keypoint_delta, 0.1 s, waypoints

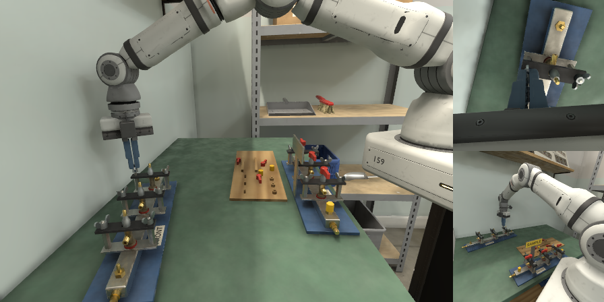R -242 210 562, 0 100 1, 92 0 38, 2. Base. Camera 320, -1 31 95, 100 3 0

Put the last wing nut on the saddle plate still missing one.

R499505501506500499497500496 B499500500
